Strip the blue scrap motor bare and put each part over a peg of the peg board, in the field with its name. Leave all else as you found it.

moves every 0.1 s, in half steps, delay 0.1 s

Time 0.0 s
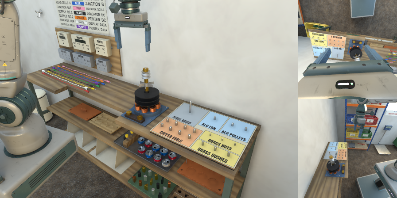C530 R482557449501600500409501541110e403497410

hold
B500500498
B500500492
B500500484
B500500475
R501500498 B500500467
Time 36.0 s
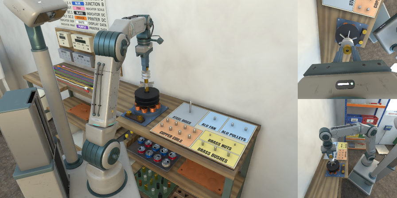C530 R490602515501600501464501407027e464548430

hold
R500486500
R501470498
R507456495500502500500
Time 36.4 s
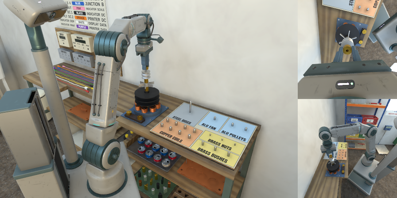C530 R490600515500600501464501407027e465548430

R516454486500506500500
R535482470500512500500
R553514455500518500500
R570534443500524500500
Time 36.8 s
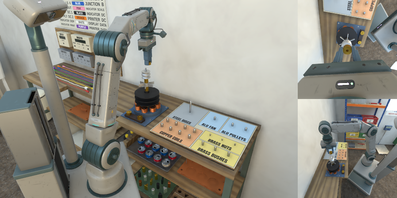C530 R497596509500600501456501410027e465547427

R578542436500528500500
R580544432500528500500
R579546434500528500500
R579546434500528500500
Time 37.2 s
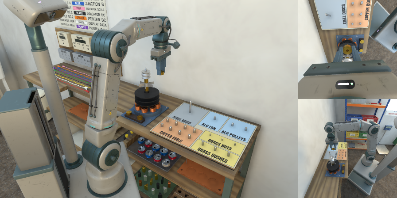C530 R512604497500600501441501419027e465546422

R579546434500528500500
R579544434500528500500
R579544434498528499500
R581546435498528499500
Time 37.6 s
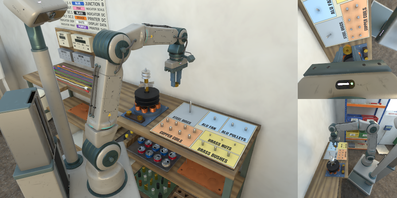C530 R529614483500600501425501434027e468546419

R579546434500528500500
R579546434500528500500
R579546434500526500500e533512510
R579546434498526499500
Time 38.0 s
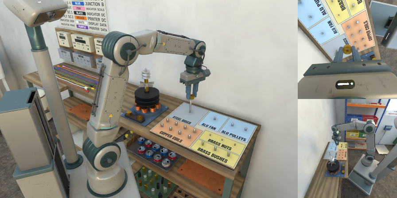C530 R546624468500600501413500451027e474547419

R578544436498528499500
R579546434501528498500
R579546434501528498500
R581544435500528500500
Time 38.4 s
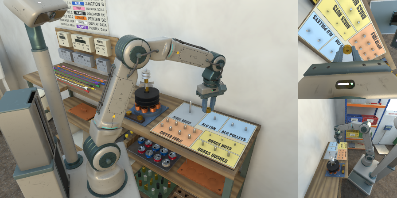C530 R563634454500600501405500469027e484551421

R581546435500528500500
R579548434498528499500
R576548437498526499500
R563554449500522500500
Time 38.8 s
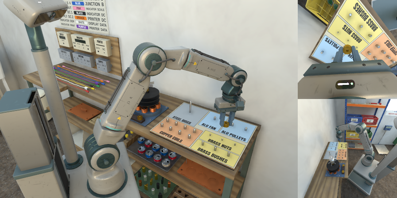C530 R580644440500600500401500490027e497558421

R545560462501516498500
R524550478499508497500
R508534493
R503518499500502500500
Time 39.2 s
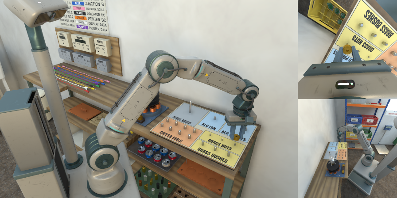C530 R588655433500600500400500500027e507564421

hold
hold
hold
R499506497
R499514497
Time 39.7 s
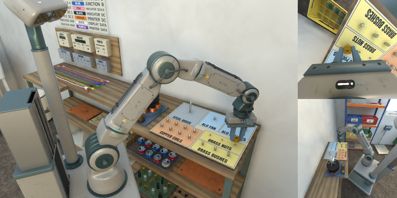C530 R589657433500600500400500500027e508565421

R499522497
R499526497
R499524497
R500518500500500500515
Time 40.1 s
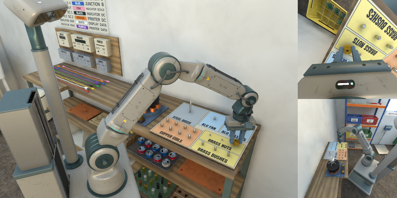C530 R588661433500600500400500500027e509566421

hold
R500502500
hold
hold
hold
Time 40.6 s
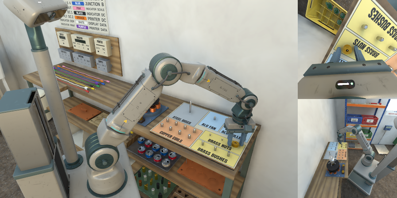C530 R588664433500600500400500500042e510567422

R500488500e495496506
R499472502e487490505
R488448510e475480501
R475434519500500500530
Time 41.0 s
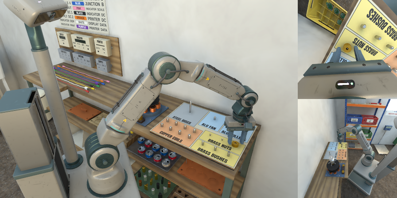C530 R588660433500600500400500500042e509566422

R455432538500502500500
R436440553500504500500
R426444559500504500500
R425444561
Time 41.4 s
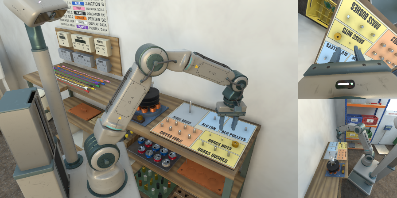C530 R577646442501600500400501502042e499559423

R425444561500504500500
R425444561
R425444561499504502500
R428444560499504502500
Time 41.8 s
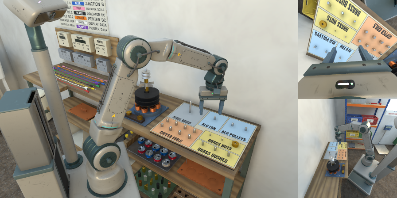C530 R561634455501600500400501504072e485552422

R427446562
R424446563502504501500
R424448563
R424450563499504502500
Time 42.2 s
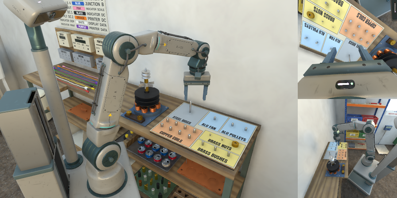C530 R545622469501600501400501508072e474548421

R423452562499504502500
R422454564500504500500
R422458564500504500500
R423460567
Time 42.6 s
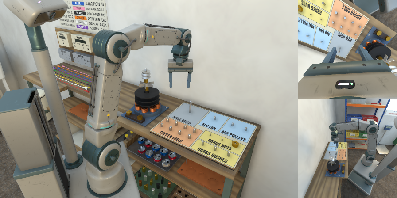C530 R529612482501600500401501511072e467546420

R421460566500504500500
R418460567
R420460568501504503500
R423462567501504503500
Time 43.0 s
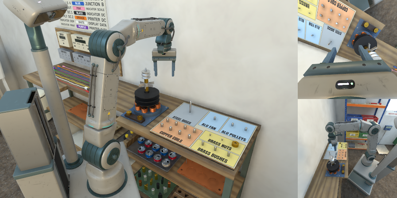C530 R509602498500600500401500514072e464546423

R421462566500504500500
R422468564500504500500
R435494555
R451518541500502500500
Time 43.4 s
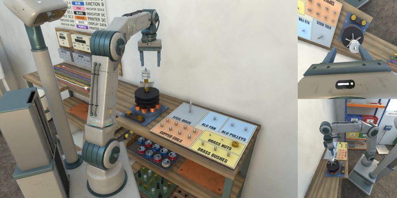C530 R493597512500600500401500516072e462548430

R471530522
R489528508
R499518502
hold
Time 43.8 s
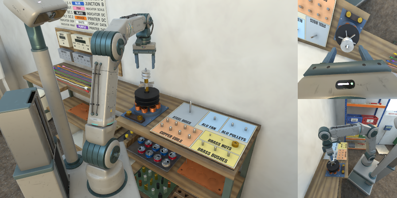C530 R490602515501600500401501517072e462548432

hold
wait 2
R501506498502500501500
R501514498
R501522498
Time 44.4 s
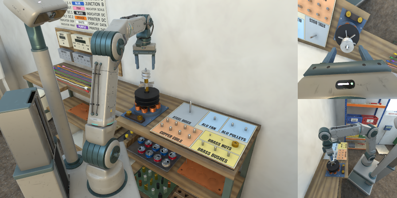C530 R490603515500600501401500517072e462548431

R501528498
R500524500
R500518500
hold
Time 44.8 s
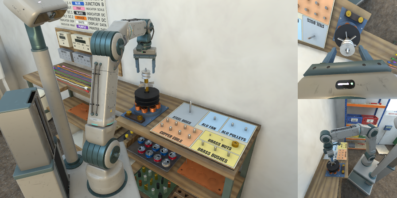C530 R490608514500600501401500517072e462548431

hold
R501500498
R501500498500500500462
hold
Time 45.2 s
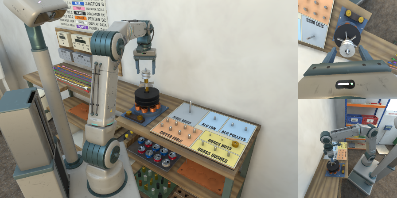C530 R490609514500600501401500517072e462548431

hold
hold
R500492500
R500480500
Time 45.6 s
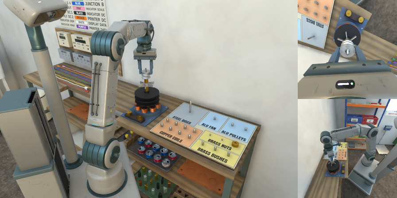C530 R490609514500600501401500517047e462548431

R500458500
R500434500
R509430495
R524450487
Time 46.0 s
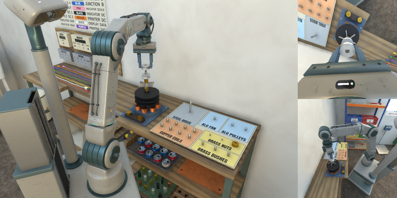C530 R490598514500600501401500517047e462548431

R549484477
R570516467e507500490
R585534459
R590542457500498500500
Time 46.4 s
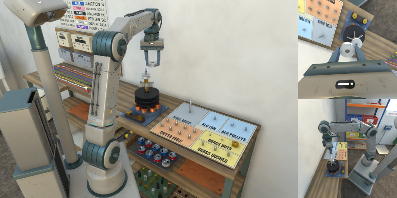C530 R502597509500600501401500517047e464548430

R595544456
R595544456
R595542456
R595544457
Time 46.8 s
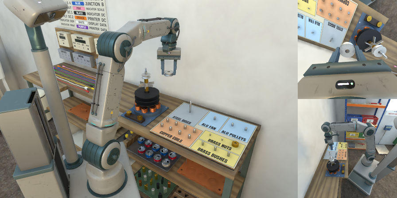C530 R522606499500600501401500516047e468549429

R595544457
R593544457501498498500
R593542457
R594542455
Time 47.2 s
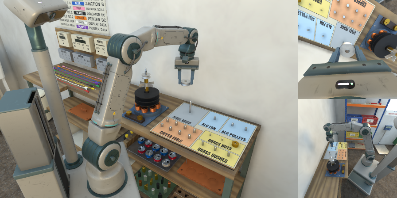C530 R544617489500600501401500515047e479552431

R595544456
R595544457500498500500
R595542457
R595544457
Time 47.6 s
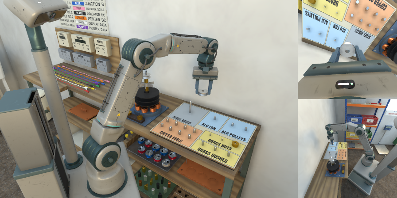C530 R562625481500600501401500514047e488556432

R593544457
R593544457
R594544455498498499500
R595544456
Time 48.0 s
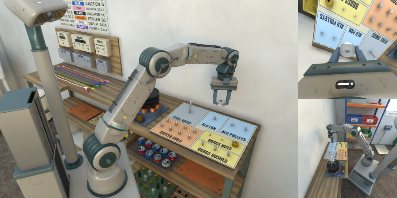C530 R582635471500600501401500514047e502565433

R595544457
R592546458
R583550463
R566558470
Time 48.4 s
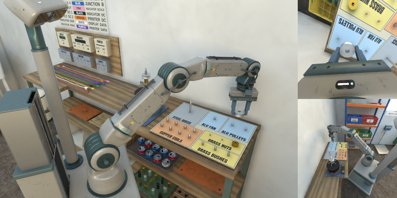C530 R602644462500600500401500513047e518580433

R543554481501498498500
R520542492
R505526498
hold
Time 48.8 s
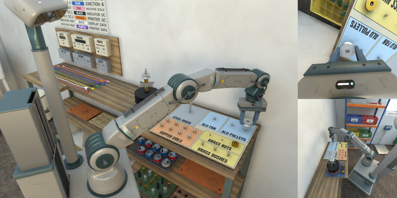C530 R610655459500600500401500513047e527591431

hold
hold
hold
R498508499
R499516497
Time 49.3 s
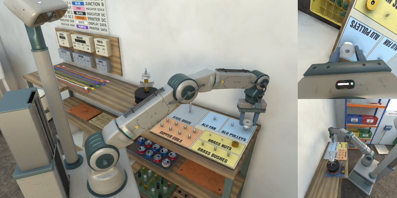C530 R610656459500600500401500513047e527591431

R499524497e502504510
R500528500
R499526502
R501520498500500500511
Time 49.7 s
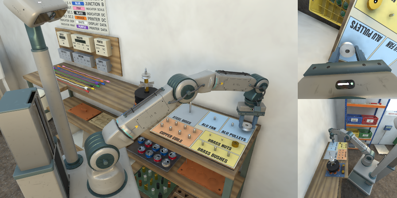C530 R610660459500600500401500513047e527592433

R501510498
hold
R498500499
hold
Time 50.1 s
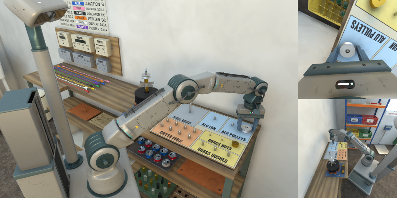C530 R610663459500600501401500513058e527592433

hold
hold
R500486500
R499470502
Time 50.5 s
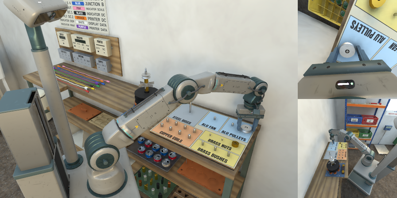C530 R610663458500600500401500513058e527592433

R491448505
R478436509500500500514
R451434523
R425442534499502502500
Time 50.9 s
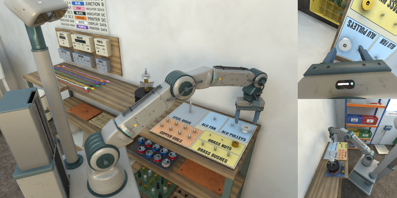C530 R607652460501600501401501513072e524588432

R413446540
R412450539
R411450541
R410448543500502500500
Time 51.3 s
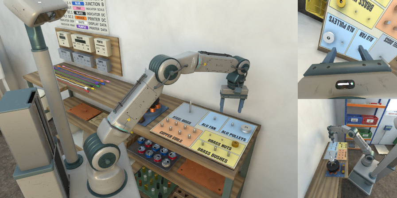C530 R588641468500600500401500513072e510572434

R411448541
R412450539
R413450542
R413450542
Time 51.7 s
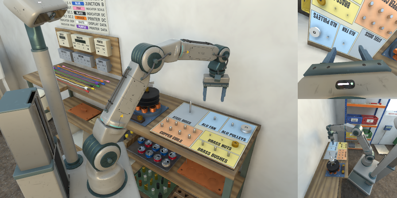C530 R569630477500600500401500514072e495561434

R411448541
R411448541499502502500
R411450541
R411450541
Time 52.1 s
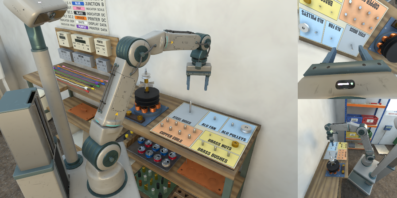C530 R550619486500600500401500515072e483554432

R411448541
R413450542
R413452542500502500500
R410452543
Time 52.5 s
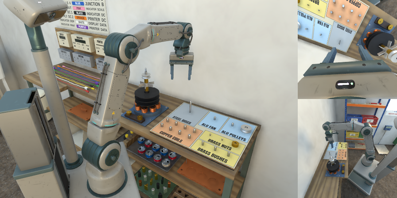C530 R531608495500600500401500515072e474550430

R408454542
R408458542
R407462543
R406468545
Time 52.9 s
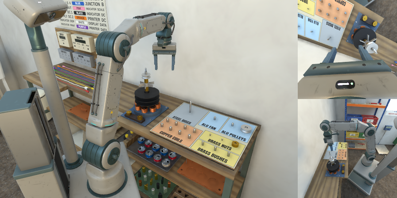C530 R512598504501600500401501516072e467549429

R407484543500502500500
R414502538
R439532528
R465554516
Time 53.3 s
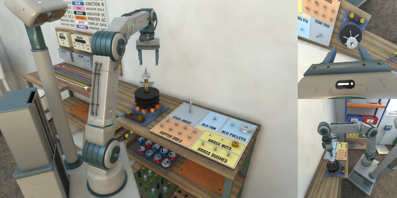C530 R493596513501600500401501517072e463549431

R486554506
R496536500
R501518498
hold
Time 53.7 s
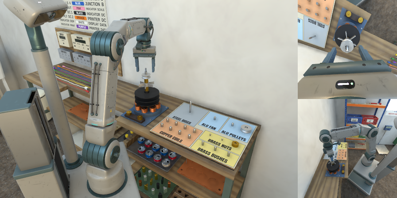C530 R490606514500600500401501517072e461548431

hold
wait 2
R500506500
R500514500502500501500
R502522501
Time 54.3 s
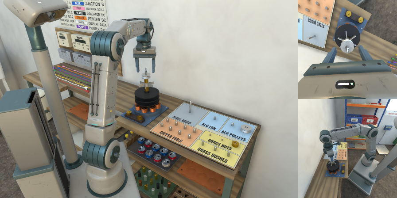C530 R490607514500600500401500517072e462548431

R503526499
R500526500
R500518500
R500510500
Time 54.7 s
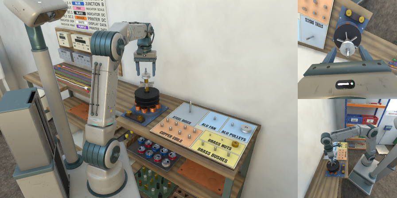C530 R490612515500600501401500517072e462548431

hold
hold
R498498499500500500462
hold
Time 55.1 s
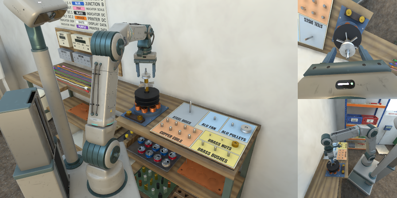C530 R490613515500600501401500517072e462548431

hold
hold
R500498500
R500488500
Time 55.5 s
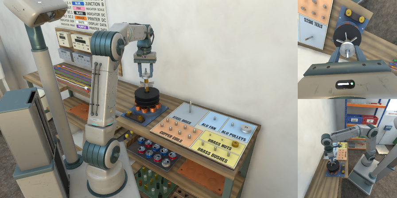C530 R490613515500600501401500517047e462548431

R502472501
R501448498
R501428498
R504420497
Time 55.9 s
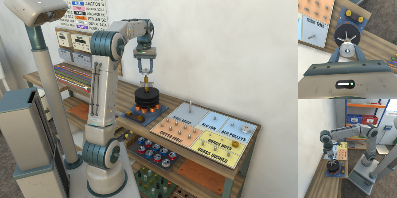C530 R490605514500600501401500517047e462548431

R511430496
R530464488500498500500
R551500478500496500500
R573528469500494500500e510498494
